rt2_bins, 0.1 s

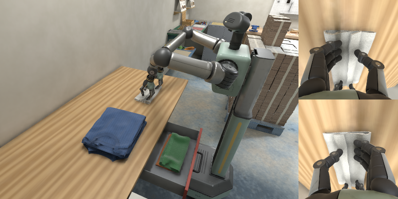R 582 -71 902, 21 -1 -98, -98 3 -21, 28, tips 0 -23 145, 23 22 147, 0 23 147, -23 21 147. L 586 114 901, 20 -1 -98, 98 -3 20, 32, tips 0 25 145, 23 -24 146, 0 -25 146, -23 -24 147. Base. Camera 128 1176 1635, 31 -77 -55, -92 -39 3

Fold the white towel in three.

0 129 128 125 127 133 128 211 128 133 126 128 125 127 128 125 127 128 125 127 128 128 125 127 133 128 205 128 126 128 128 130 128 128 130 128 128 130 128 128 128 128
